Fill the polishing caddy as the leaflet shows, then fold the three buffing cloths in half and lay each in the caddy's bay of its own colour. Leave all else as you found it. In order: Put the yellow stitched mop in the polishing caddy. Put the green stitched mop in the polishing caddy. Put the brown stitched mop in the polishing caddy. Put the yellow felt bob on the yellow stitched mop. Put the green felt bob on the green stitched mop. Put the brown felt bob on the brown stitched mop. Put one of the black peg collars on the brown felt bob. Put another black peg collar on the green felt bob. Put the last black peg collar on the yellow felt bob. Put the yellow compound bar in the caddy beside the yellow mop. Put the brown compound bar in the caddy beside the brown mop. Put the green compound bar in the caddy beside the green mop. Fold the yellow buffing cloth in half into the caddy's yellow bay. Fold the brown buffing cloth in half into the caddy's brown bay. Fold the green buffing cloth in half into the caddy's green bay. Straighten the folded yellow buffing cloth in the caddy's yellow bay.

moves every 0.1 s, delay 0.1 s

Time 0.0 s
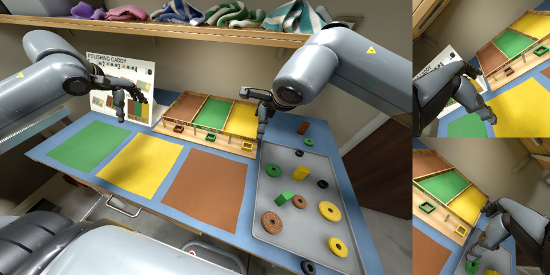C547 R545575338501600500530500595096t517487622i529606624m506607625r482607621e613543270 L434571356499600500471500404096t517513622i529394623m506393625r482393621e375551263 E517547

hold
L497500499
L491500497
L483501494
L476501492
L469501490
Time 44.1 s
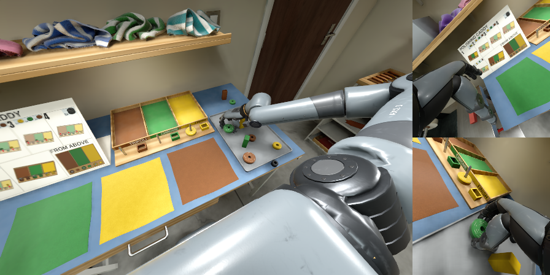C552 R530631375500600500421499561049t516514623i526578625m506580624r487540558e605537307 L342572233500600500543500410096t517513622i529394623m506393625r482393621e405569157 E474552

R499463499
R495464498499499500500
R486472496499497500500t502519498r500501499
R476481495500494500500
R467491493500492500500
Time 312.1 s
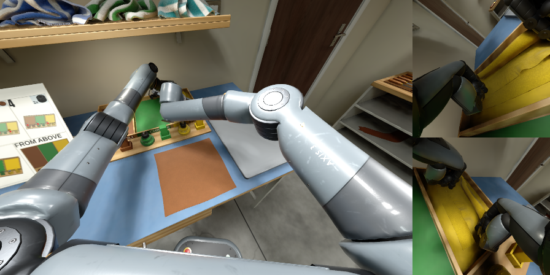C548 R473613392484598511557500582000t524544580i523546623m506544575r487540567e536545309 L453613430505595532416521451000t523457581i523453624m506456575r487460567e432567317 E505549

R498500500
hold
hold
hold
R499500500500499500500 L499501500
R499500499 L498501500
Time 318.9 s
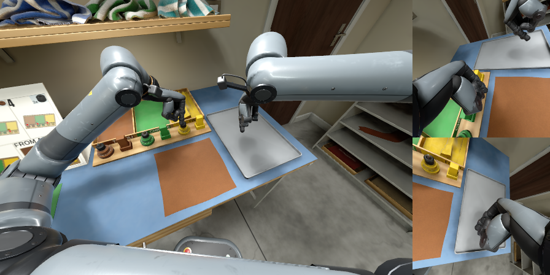C548 R533581334505592461513538592000t524544580i523547623m506544575r487540567e605518283 L477581343509598482447489416000t523456581i523453624m506456575r487460567e393580288 E505549

R508500496499495500500 L508500487488497508500e509484518
R506500498499496501500 L506500491491498506500e504483513
R504499498500498501500e503498494 L503500494494498505500e502485509
R502499499500499500500 L501500497e501492504
hold
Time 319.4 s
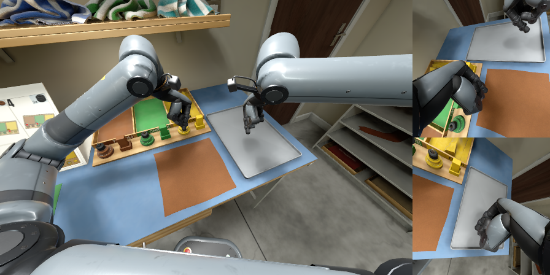C548 R537581332507592461506539592000t524544580i523547623m506544575r487540567e608518278 L479581337498594466454468417000t523456581i523453624m506456575r487460567e397571297 E505549

hold
hold
Li500499500
Lt500499506i501491503m500500504r500500501
Lt498506526i502478505m500498520r500501513
Lt496530541i504459503m500471543r500487540
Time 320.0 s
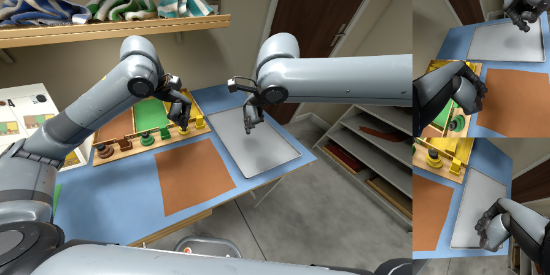C548 R537581332508592461506539592000t524544580i523547623m506544575r487540567e608518279 L479581337498594466454469417000t523456584i524449625m506457578r487460568e397571297 E505549

Lt494553534i505451498m500445543r497456552
Lt496548517m500447527r495439539
Lt498529501i502480496m500463507r496451515
Lt500512497i501493498m500483500r498474501
Lr499487498
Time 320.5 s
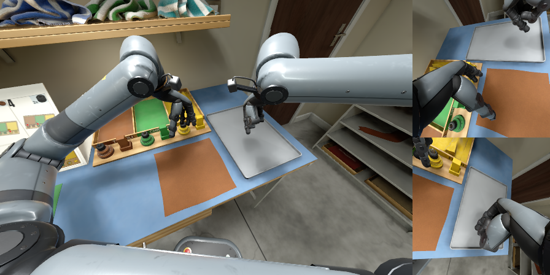C548 R537581332508592461506539592000t524544580i523547623m506544575r487540567e608518279 L479581337498594466454469417096t517509623i529396624m506398625r483403623e397571297 E505549

Ri500498500
Rt499500505i500504502m500500502
Rt498494524i502522505m500502516r500499509
Rt495473541i504543504m500521539r500508534
Rt494449535i505551498m500545545r498533551
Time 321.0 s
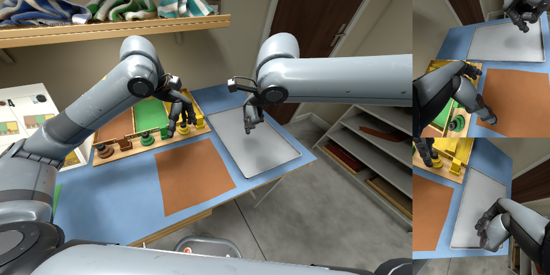C548 R537581332508592461506539592000t523544588i524553626m506543580r487540569e608518279 L479581337498594466454469417096t517513622i529394623m506393625r482393621e397571297 E505549

Rt496452519m500555532r496559543 L500500500499500500500
Rt498468502i502520495m500542511r496554521
Rt499486498m500524500r497536503
Rr498517498
Rt500497499
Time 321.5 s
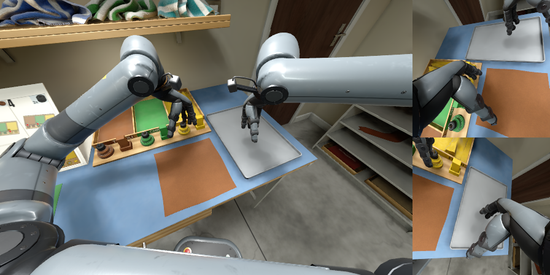C548 R537581332508592461506539592096t517489622i529603624m506604625r482602622e608518279 L479581337498594465454468417096t517513622i529394623m506393625r482393621e397571297 E505549

Rr500503499 B500500502
B500500507
B499500513
B499500520
R498500499 L499500499 B498500526
